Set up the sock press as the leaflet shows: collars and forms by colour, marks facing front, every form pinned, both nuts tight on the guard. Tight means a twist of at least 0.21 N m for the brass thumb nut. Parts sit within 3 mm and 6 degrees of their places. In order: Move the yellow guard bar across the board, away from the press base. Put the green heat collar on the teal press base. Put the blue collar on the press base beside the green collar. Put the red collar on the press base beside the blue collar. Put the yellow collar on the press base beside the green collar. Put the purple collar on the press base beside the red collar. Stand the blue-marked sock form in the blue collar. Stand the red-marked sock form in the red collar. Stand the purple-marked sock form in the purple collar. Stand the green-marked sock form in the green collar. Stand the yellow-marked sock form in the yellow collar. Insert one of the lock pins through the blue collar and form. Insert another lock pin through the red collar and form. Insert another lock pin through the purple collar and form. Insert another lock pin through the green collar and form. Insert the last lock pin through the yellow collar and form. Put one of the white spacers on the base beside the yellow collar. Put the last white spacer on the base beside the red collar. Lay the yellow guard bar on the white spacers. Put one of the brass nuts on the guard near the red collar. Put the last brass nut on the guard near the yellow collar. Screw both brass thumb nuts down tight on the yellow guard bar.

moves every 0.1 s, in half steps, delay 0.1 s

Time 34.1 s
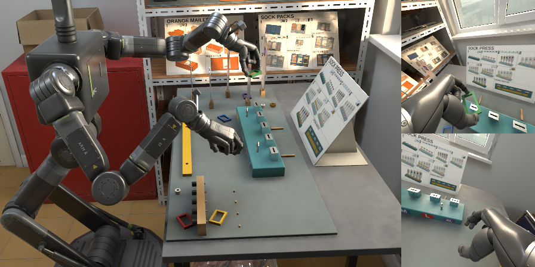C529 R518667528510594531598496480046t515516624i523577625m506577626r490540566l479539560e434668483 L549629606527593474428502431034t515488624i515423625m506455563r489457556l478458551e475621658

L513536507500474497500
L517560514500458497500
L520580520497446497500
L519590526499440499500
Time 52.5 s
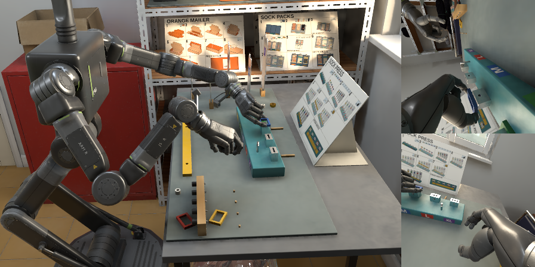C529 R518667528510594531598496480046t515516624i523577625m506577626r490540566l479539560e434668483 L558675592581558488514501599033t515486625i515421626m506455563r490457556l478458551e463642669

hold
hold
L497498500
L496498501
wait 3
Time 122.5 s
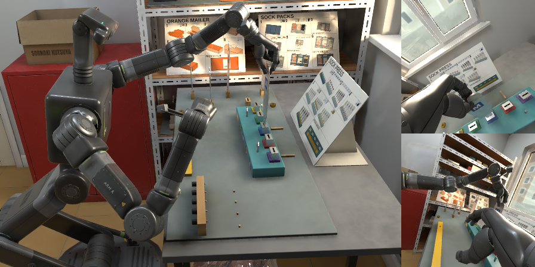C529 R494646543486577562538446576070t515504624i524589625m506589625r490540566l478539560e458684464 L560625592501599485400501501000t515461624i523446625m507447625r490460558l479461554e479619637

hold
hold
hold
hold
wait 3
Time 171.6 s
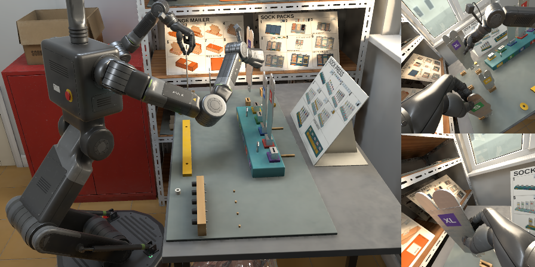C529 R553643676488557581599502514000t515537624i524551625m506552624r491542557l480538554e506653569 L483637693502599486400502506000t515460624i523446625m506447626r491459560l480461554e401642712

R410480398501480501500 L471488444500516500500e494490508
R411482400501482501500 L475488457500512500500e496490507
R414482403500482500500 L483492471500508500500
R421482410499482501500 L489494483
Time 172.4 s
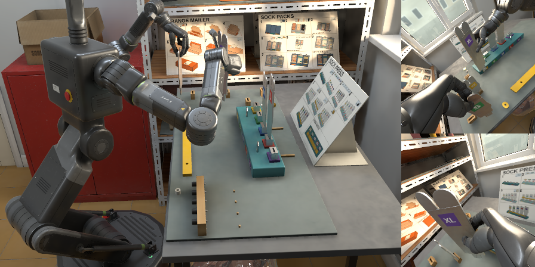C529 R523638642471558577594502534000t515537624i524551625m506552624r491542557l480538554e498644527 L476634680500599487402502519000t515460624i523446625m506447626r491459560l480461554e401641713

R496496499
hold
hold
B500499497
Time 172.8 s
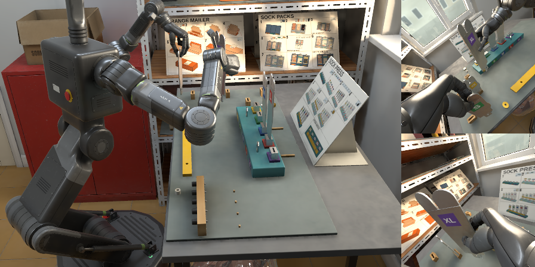C529 R522637641470558576594502535000t515537624i524551625m506552624r491542557l480538554e498643525 L476635681500599487402502519000t515460624i523446625m506447626r491459560l480461554e401641713

B499498489
B498496475
B497493461
B496490449
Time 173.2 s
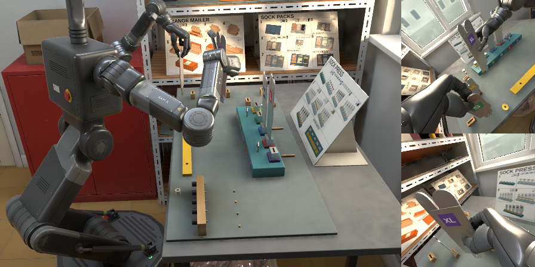C529 R523637636473558577595503532000t515537624i524551625m506552624r491542557l480538554e495643521 L479635677500599487402502522000t515460624i523446625m506447626r491459560l480461554e404641712

B495488440
B494487432
B493486424
B493486421
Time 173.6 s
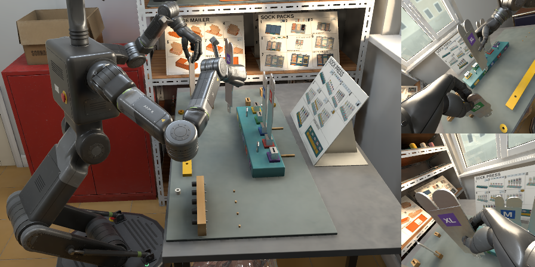C529 R529637608486558580599503516000t515537624i524551625m506552624r491542557l480538554e482642499 L492635656497599487407502538000t515460624i523446625m506447626r491459560l480461554e424641703

B493486419
B493486420
B493486425
B494487430
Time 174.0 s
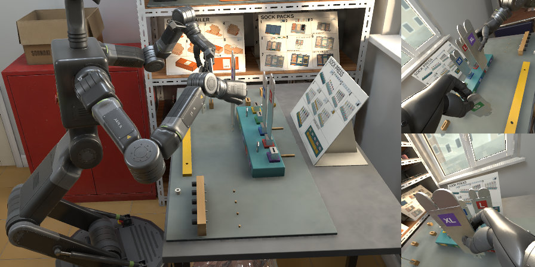C529 R528637570504558582600502493000t515537624i524551625m506552624r491542557l480538554e458643475 L503634625494599488418502558000t515460624i523446625m506447626r491459560l480461554e447641686

B495488438
B496491448
B497493460
B498495472
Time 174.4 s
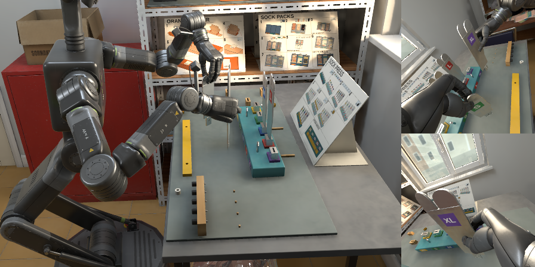C529 R522637542518558580597502477000t515537624i524551625m506552624r491542557l480538554e435643459 L506634601493599489429502570000t515460624i523446625m506447626r491459560l480461554e463641669

B499497486
hold
hold
hold
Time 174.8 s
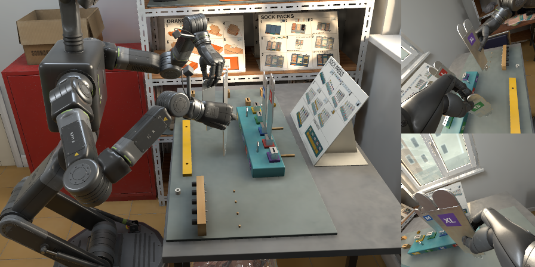C529 R518637532523558578595502470000t515537624i524551625m506552624r491542557l480538554e428643456 L507635591492599490434502575000t515460624i523446625m506447626r491459560l480461554e467641663

hold
R497496500501500499500
hold
hold
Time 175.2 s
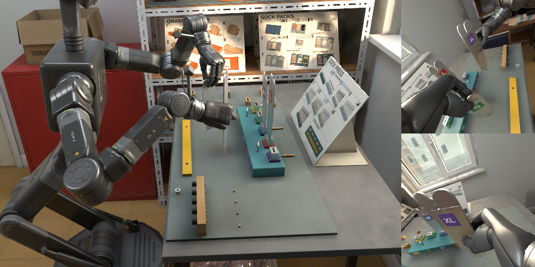C529 R518637532523557578595502470000t515537624i524551625m506552624r491542557l480538554e428643456 L507635591492599490434502575000t515460624i523446625m506447626r491459560l480461554e467641663

hold
R527492507500494500500
R558490514500488500500
R597484523500480500500
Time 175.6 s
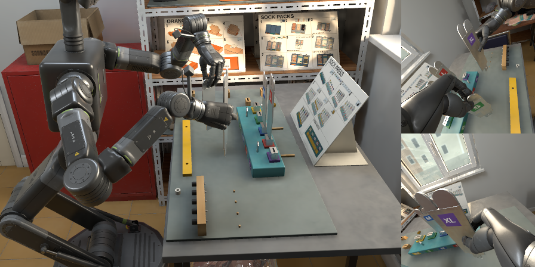C529 R519637532523557579596502471000t515537624i524551625m506552624r491542557l480538554e429643456 L507634591492599490434502575000t515460624i523446625m506447626r491459560l480461554e467641663

R617484529500476500500
R632478533499474499500
R632480533499474499500
R624482533499476499500
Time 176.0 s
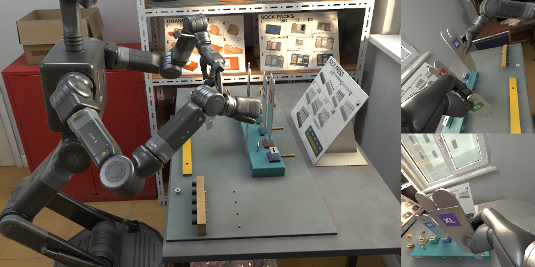C529 R540635537510557581599503485000t515537624i524551625m506552624r491542557l480538554e450648470 L507635591492599490434502575000t515460624i523446625m506447626r491459560l480461554e467641663

R606490528499480499500
R566510519499488499500
R528528509
R503528500501500499500
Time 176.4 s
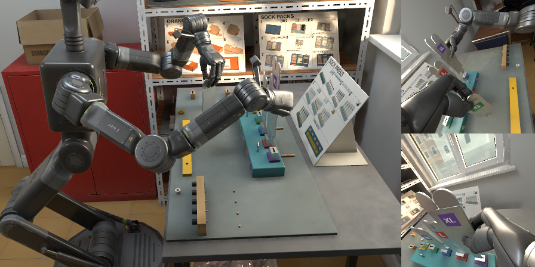C529 R560634542499558582600503500000t515537624i524551625m506552624r491542557l480538554e468642487 L507635592492599490434502575000t515460624i523446625m506447626r491459560l480461554e467641663

R497512497
hold
hold
hold
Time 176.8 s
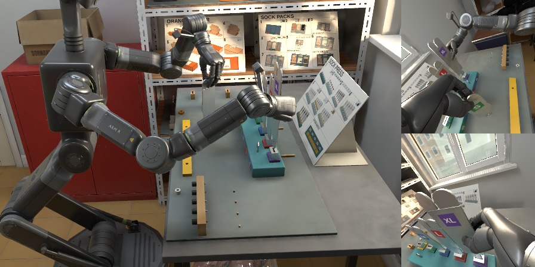C529 R561638542499557582600502500000t515537624i524551625m506552624r491542557l480538554e468644487 L507634591492599490434502575000t515460624i523446625m506447626r491459560l480461554e467641663

R497500500501506499500
R494502497504510499500
R493506496504512499500
R494506497504508499500
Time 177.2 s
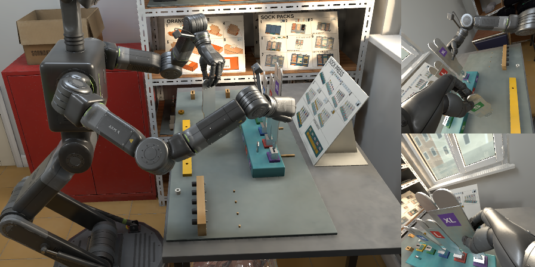C529 R561639542501557582600502497000t515537624i524551625m506552624r491542557l480538554e466645487 L507635592492599490434502575000t515460624i523446625m506447626r491459560l480461554e467641663

R496506501
hold
hold
hold
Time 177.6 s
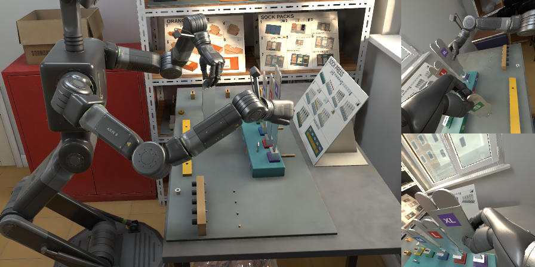C529 R561640541505555583600501494000t515537624i524551625m506552624r491542557l480538554e465648485 L507635591492599490434502575000t515460624i523446625m506447626r491459560l480461554e467641663

R497496500500502503500
hold
R499498501
R497500503
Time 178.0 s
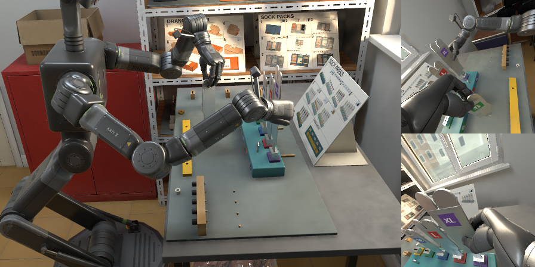C529 R561640541505555583600502493000t515537624i524551625m506552624r491542557l480538554e465647485 L507635591492599490434502575000t515460624i523446625m506447626r491459560l480461554e467641663

R497504503
R496508501
R497512500
R497516500
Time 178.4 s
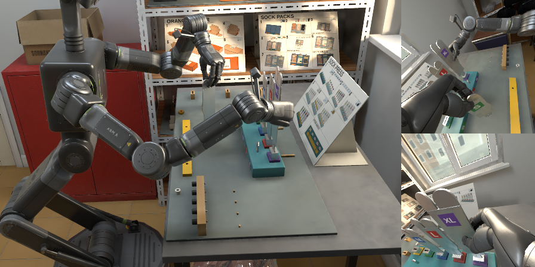C529 R561642541505555583600503493000t515537624i524551625m506552624r491542557l480538554e464648485 L507635591492599490434502575000t515460624i523446625m506447626r491459560l480461554e467641663

R497520503
R497522503
R497522503
R499520501
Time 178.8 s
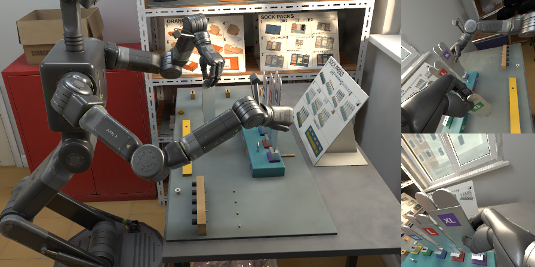C529 R561646541505555583600503493000t515537624i524551625m506552624r491542557l480538554e463650485 L507635591492599490434502575000t515460624i523446625m506447626r491459560l480461554e467641663

R499516501500500497500
R499508501500500494500
hold
hold
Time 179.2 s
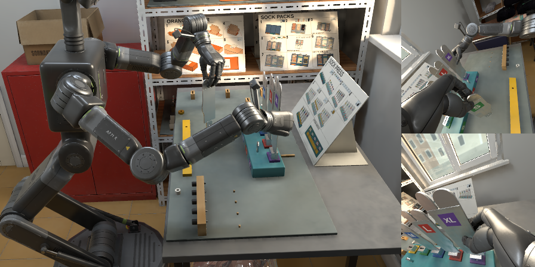C529 R561649541506555583600501493000t515537624i524551625m506552624r491542557l480538554e462652486 L507635591492599490434502575000t515460624i523446625m506447626r491459560l480461554e467641663

hold
hold
R496498501
hold
hold
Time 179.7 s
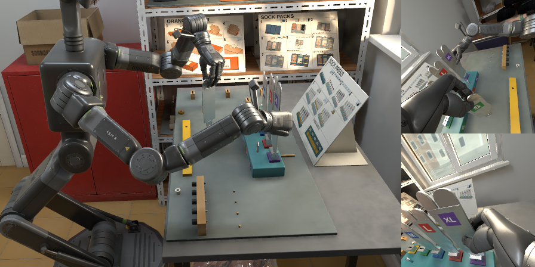C529 R561649541506555583600500493000t515537624i524551625m506552624r491542557l480538554e462652486 L507635591492599490434502575000t515460624i523446625m506447626r491459560l480461554e467641663

R497498503
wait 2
Rt501507498i499496499m500497499l500499500 L500496503500498500500
Rt500499500i500499500m500499500l500500501 L506494506500496500500
Ri500501500m500501500l500501500 L514490512499492499500
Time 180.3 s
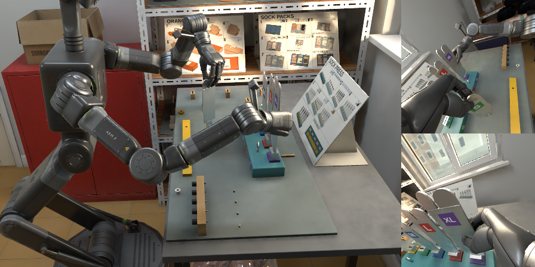C529 R561649541506555583600500493000t515537624i524551626m506553625r491542557l479538554e462652485 L507634592492599490433502575000t515460624i523446625m506447626r491459560l480461554e467641663

Rt500499500i500502500m500502500l500501500 L525488517499486499500
Rt500499500i500503500m500503500 L536484526497480500500
Rt500498500i500503500m500503500 L546482530499474501500
Rt500491500i500512500m500510500r500498502l500500502 L557478536499470501500
